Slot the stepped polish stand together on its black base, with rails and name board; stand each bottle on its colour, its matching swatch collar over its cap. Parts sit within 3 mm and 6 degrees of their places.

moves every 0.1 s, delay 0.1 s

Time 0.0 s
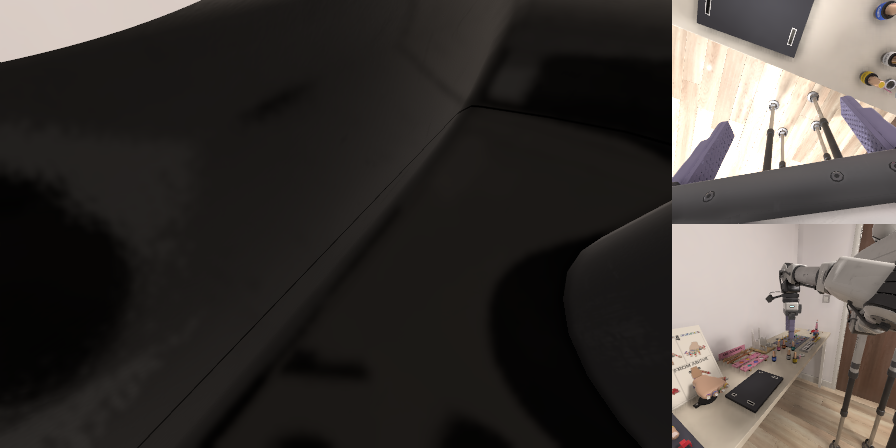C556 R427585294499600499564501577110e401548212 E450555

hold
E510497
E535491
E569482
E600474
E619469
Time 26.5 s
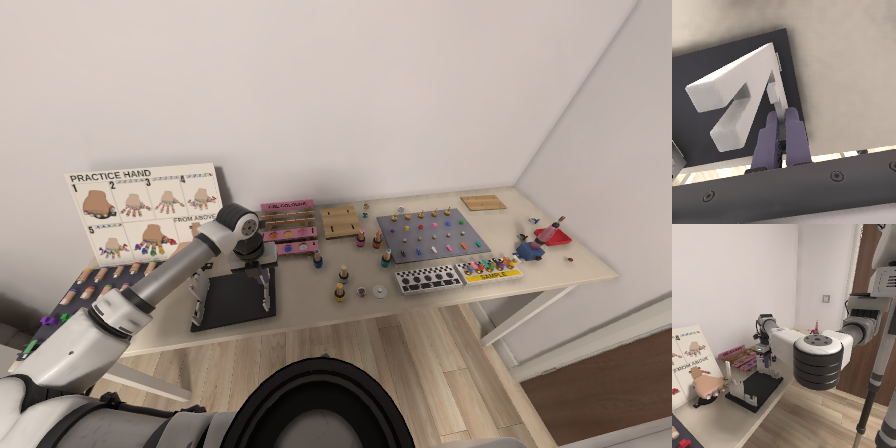C546 R446637331500600500598500520006e404583252 E490545

R500502500
R501504500499500500500
R501506500
R500507500500500500510
hold
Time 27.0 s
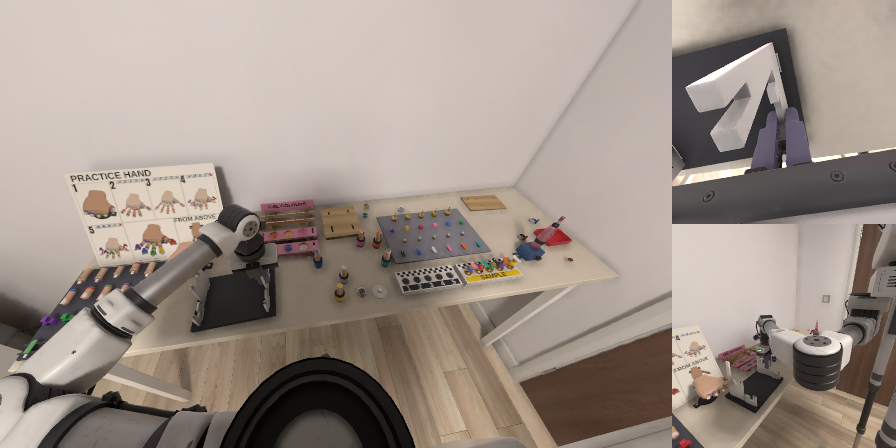C546 R446639331500600500598500520006e404584252 E490545

hold
hold
R500497500
R500481500
R500463500500500500505
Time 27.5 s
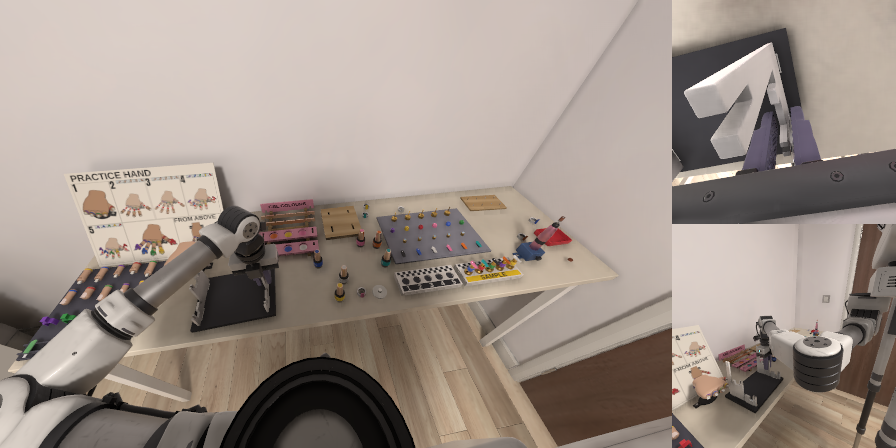C546 R446637331500600500598500520016e404583252 E490545

R500446503500498500500
R501438508499494500508
R503441522499483500500e505455524
R505452537500470500507e510453535
R507472551500460500500e514464545
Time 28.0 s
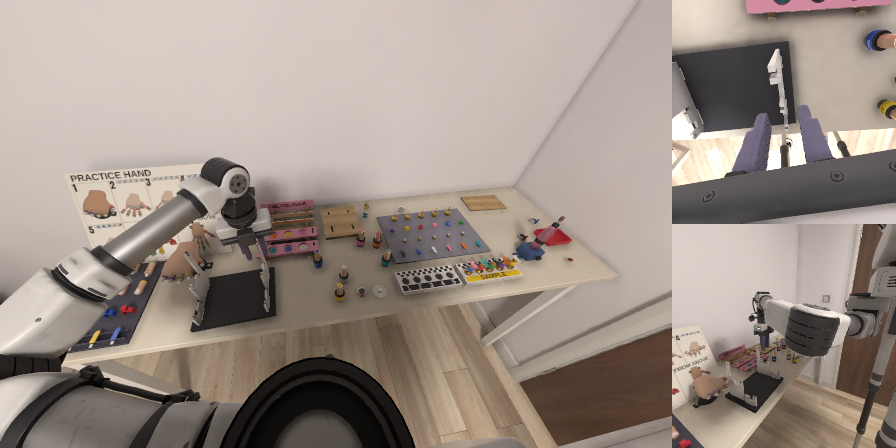C546 R447611337500600499593500536035e405568257 E490545

R508493557500455500508
R509510560500452500500
R508519560500452501506
R508527559501452501500
R508534556501455501506
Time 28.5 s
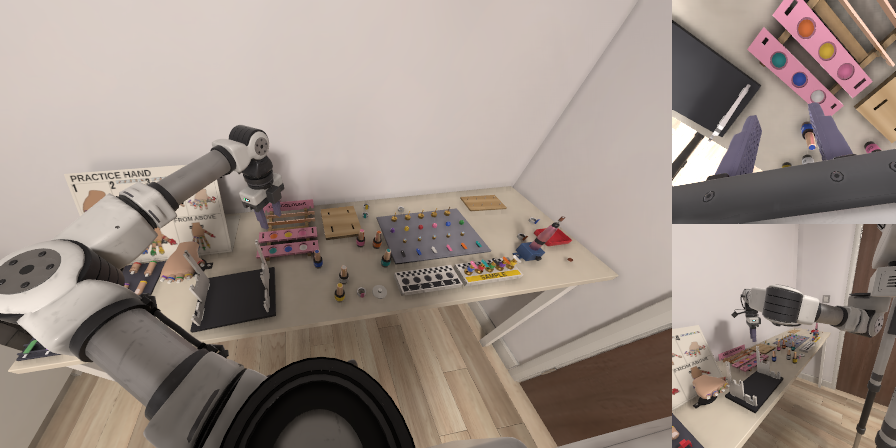C546 R452612369500600499529501596050e416559288 E490545

R507546546501463501500
R505554534501472501500
R502552519501484500500
R501542507501494500500
R500525501
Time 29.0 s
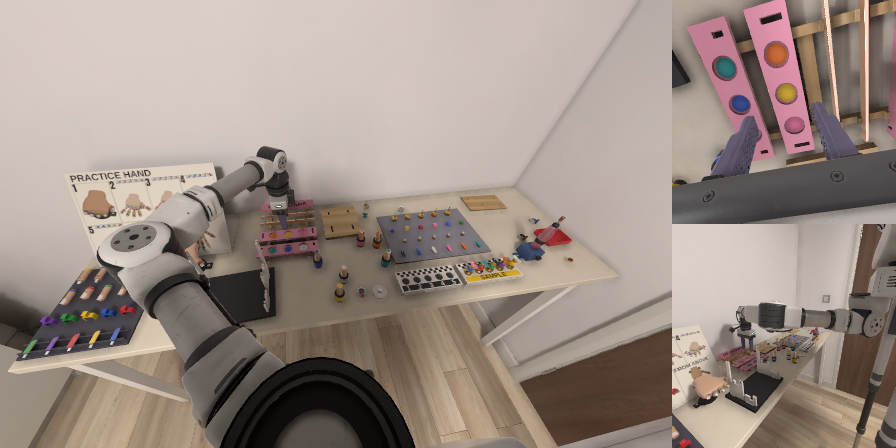C546 R454635385500600500487500599056e424570301 E490545

R500509500500500500503
R500501500500500500500
hold
hold
hold
R499514500
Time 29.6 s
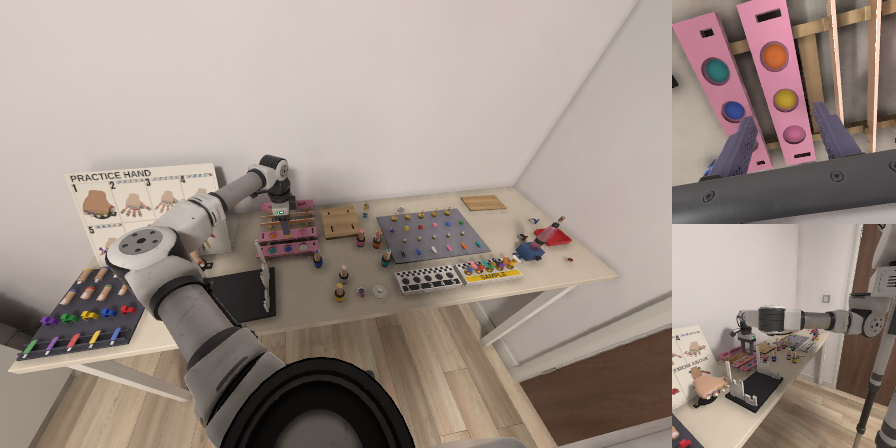C546 R454637385500600500487500599059e424571301 E490545

R499526501500500500496
R499531502
R500524501
R500514500
R500505500
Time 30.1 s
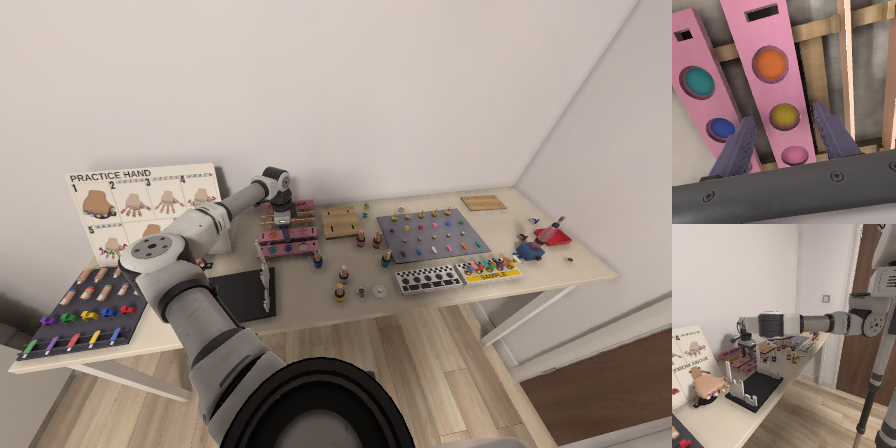C546 R454648385500600500486500599055e425577302 E490545

hold
R500500500500499500460
R500500500500499500460
R500500500500500500490
R500500500500500500490
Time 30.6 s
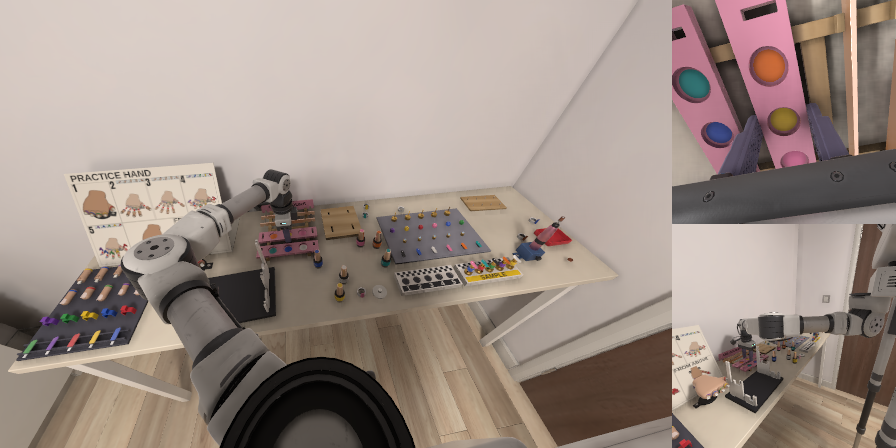C546 R454649386500600500486500599045e425577302 E490545

R500500500500500500490
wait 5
R500482499
R499464498
R497447495
R496440489
R493439479499499500500
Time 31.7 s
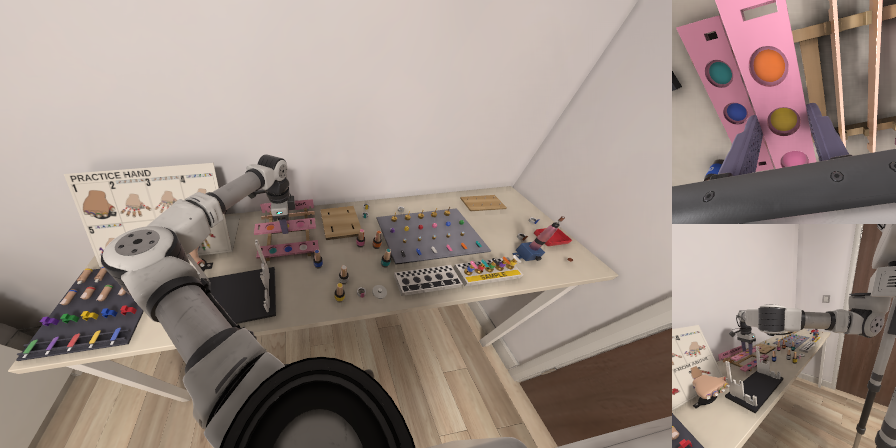C546 R453630383500600500486500599045e423567299 E490545

R489444469498499499500
R486453458497499499500
R483461450497499499500
R481471444496498499500
R479479440496498499500
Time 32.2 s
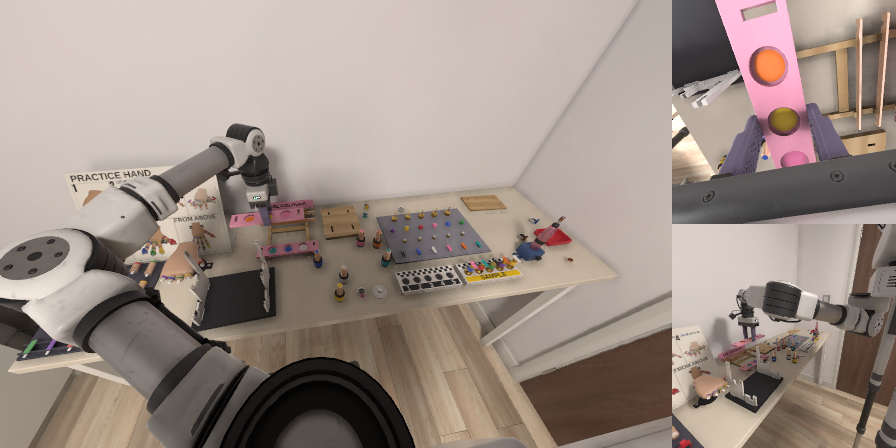C546 R447609364500600497484503599045e416556284 E490545

R479487438496498499500
R478491437
R479500437496499499500
R480511439496498499500
R483530448
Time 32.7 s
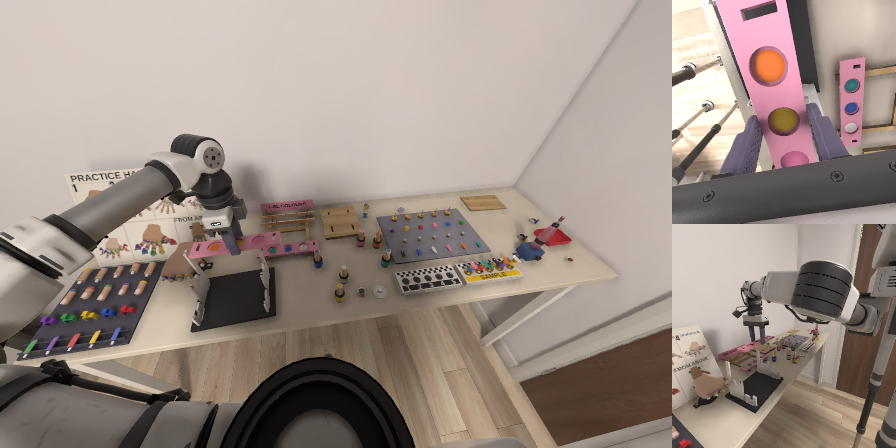C546 R436604332501600491482509598045e407552255 E490545

R487546461498499500500
R492558476498500500500
R497560489e495533492
R500552496
R501538499
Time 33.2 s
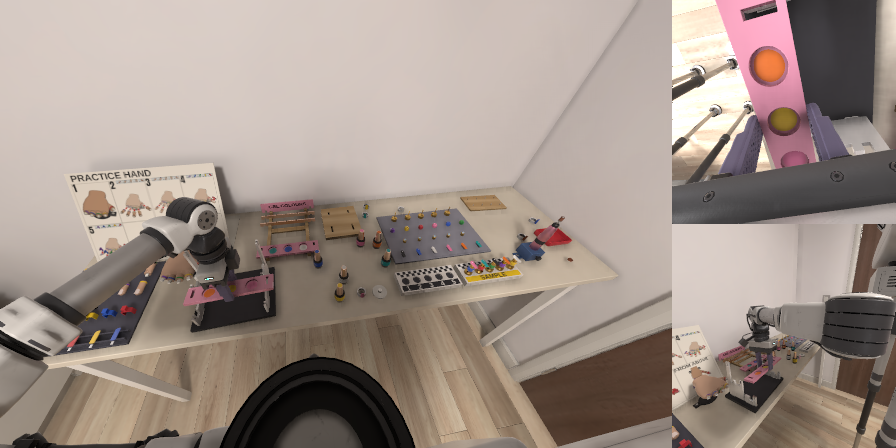C546 R431630318502599488480512597045e404564239 E490545

R500520500
hold
hold
hold
R491502499
R483504499
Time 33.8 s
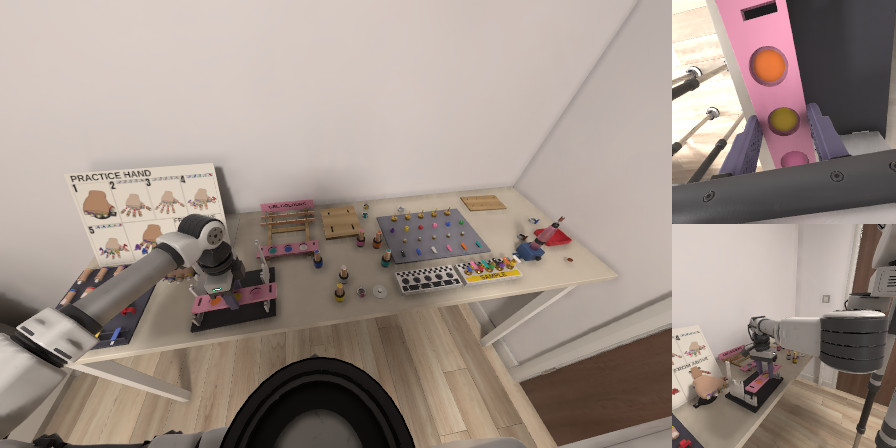C546 R431637318502599489480511597045e404569239 E490545

R485505500
R494504501
R499504501
R500504502
R500504502
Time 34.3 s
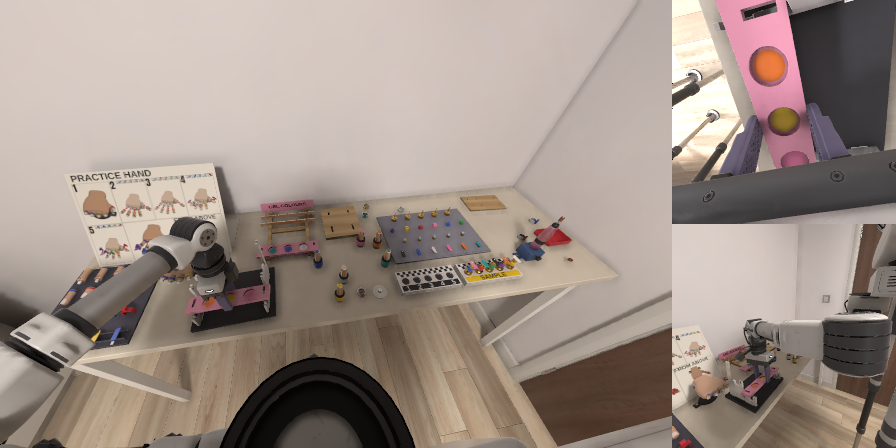C546 R426640318502599489480511597045e404570238 E490545

R500505502
R500505501
R500505501
R500505501
R500505501501500499500
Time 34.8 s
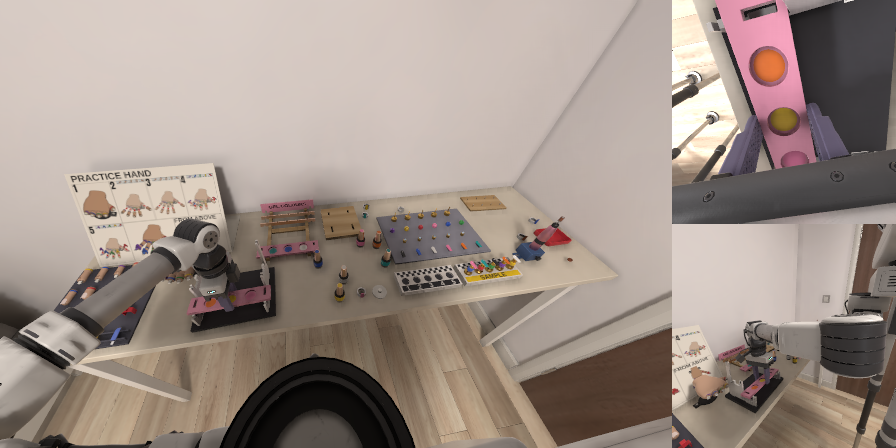C546 R426642319501599489480511597045e403571239 E490545

R500505500504500500500
R500504500507501500500
R501503500508500500500
R501502500507500500500
R501501500504500500500
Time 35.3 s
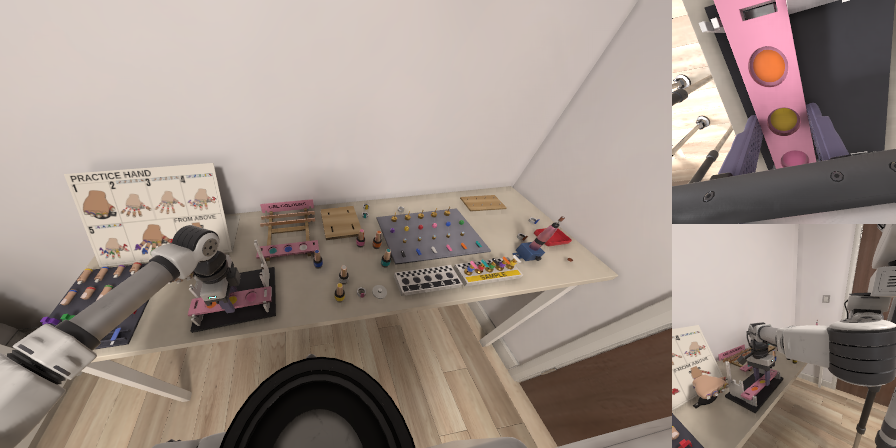C546 R426643318500600496480504598045e404573235 E490545

R500500500
hold
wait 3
R500501499
hold
hold
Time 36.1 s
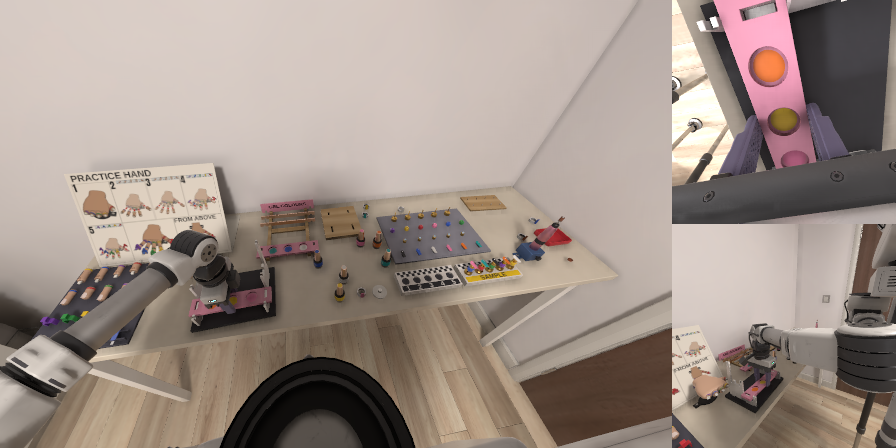C546 R426644318500600500480500598045e404574232 E490545

hold
R500503500500500499500
R500506500500500498500
R500508499
R500507499
hold
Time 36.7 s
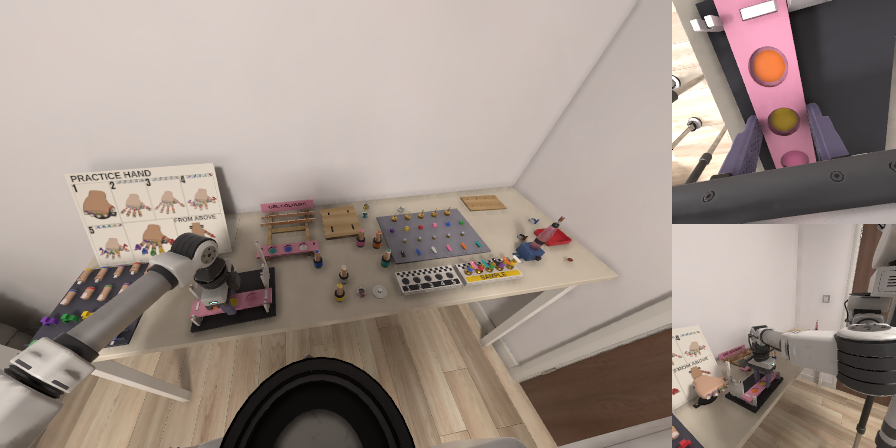C546 R426646318501600500480500598045e404575232 E490545

R500505500500500500510
hold
hold
hold
R500497500
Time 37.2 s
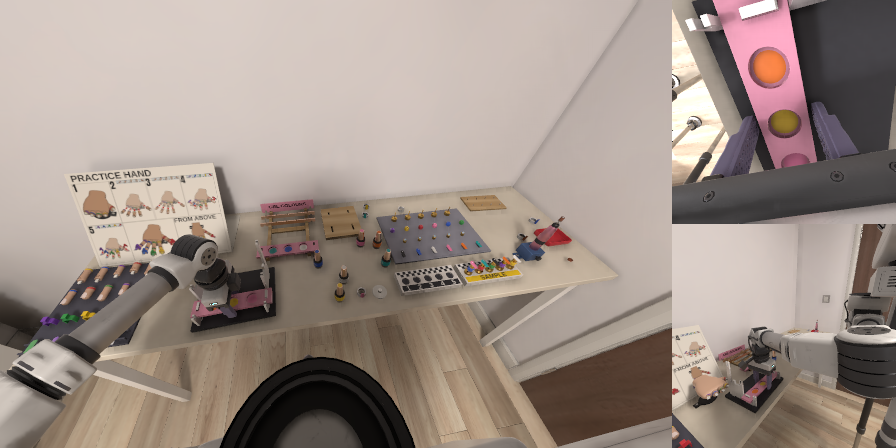C546 R426647318502600500480501598055e404576232 E490545

R500483500
R499466500
R501451503
R503442506
R508440515
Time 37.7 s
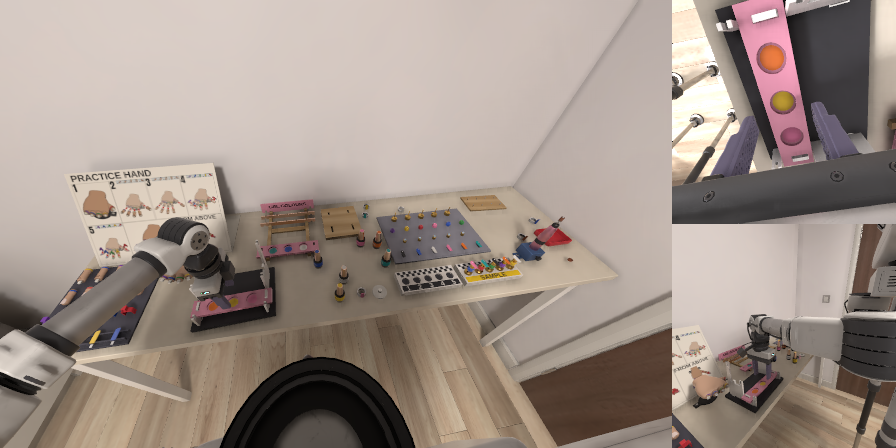C546 R426632319501600500481500598055e404569231 E490545

R514444524500501500500
R521455536
R526466545500501500500
R530479551500502500500
R532489554
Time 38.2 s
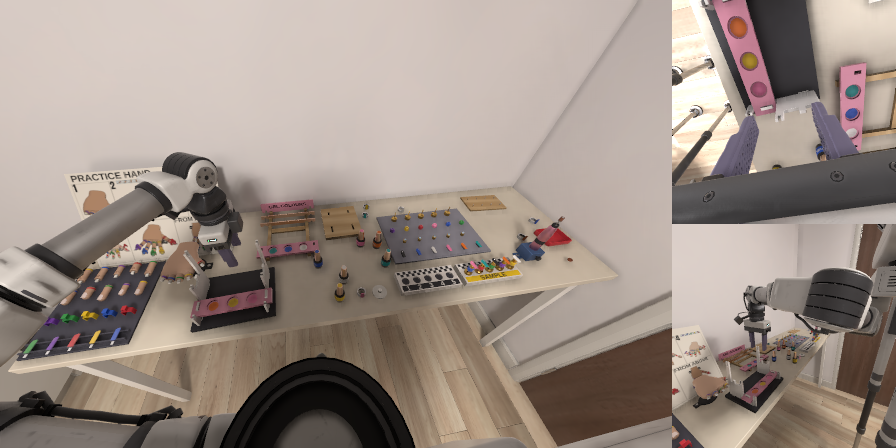C546 R436608335501600500482500598055e406556247 E490545

R533500555500502501500
R532509554500502501503
R529524548
R525538541501501501500
R517550529501501501500
